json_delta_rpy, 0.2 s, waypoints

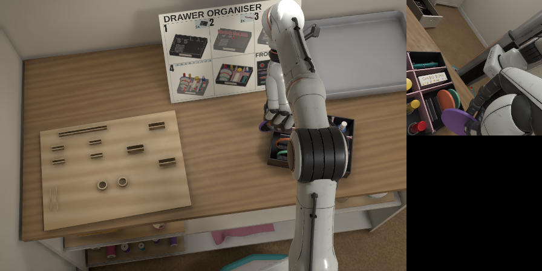R 539 -179 166, 3 21 -98, -100 4 -2, 3, tips 21 56 176, 30 80 177, 6 79 176, -14 57 94, -30 56 85. Base. Camera 55 246 1391, 38 -15 -91, -39 -92 -1

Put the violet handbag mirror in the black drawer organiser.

{"arm": {"position": {"x": -17.2, "y": -28.2, "z": -2.9}, "rotation": {"roll": 0.3, "pitch": 0.1, "yaw": -15.0}, "grip": 0.00, "thumb": {"thumb_x": 0.2, "thumb_y": 8.4, "thumb_z": -2.7}, "index": {"index_x": -0.4, "index_y": -4.5, "index_z": -1.6}, "middle": {"middle_x": 0.2, "middle_y": -3.7, "middle_z": -1.7}, "ring": {"ring_x": -0.1, "ring_y": 0.5, "ring_z": -0.2}, "little": {"little_x": 0.2, "little_y": 0.4, "little_z": -0.2}}, "base": {"forward": 0.1, "left": -0.2, "turn_left": 0.0}}
